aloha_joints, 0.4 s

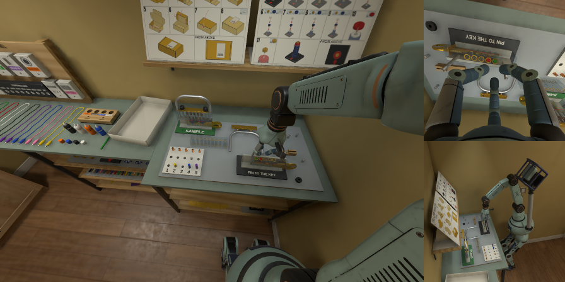R joints -6 5 118 -1 49 -61, 381 41 181, 1 0 -100, 36 93 0, 21, tips 0 -19 146, 16 9 146, -16 9 147. Torso joints 274. Base. Camera 46 217 665, 60 6 -80, 10 -100 0
[-0.111, 0.080, 2.055, -0.025, 0.856, -1.071, 0.15, 0.000, -0.019, 0.146, 0.016, 0.009, 0.146, -0.016, 0.009, 0.147, 0.274, 0.000, 0.000, 0.000]

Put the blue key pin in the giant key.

[-0.346, 0.034, 2.009, -0.058, 0.957, -0.803, 0.15, 0.000, -0.019, 0.147, 0.016, 0.009, 0.147, -0.016, 0.009, 0.147, 0.274, 0.000, 0.000, 0.000]
